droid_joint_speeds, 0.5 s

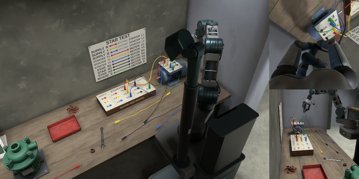R joints 66 -25 21 80 -30 58 -21, 561 -388 1058, 39 0 -92, 91 14 39, 0, tips 0 -15 158, 25 0 161, 0 -24 98, 3 0 147. Torso joints 571. Base. Camera -532 624 2006, 67 -32 -67, -49 -87 -7

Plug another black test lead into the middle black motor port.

[-0.17, -0.06, 0.01, 0.28, 0.20, -0.46, 0.65, 1.00, 0.000, 0.000, 0.000, 0.000, 0.000, 0.000, 0.000, 0.000, 0.000, 0.000, 0.000, 0.000, 0.000, 0.000, 0.000, 0.000]
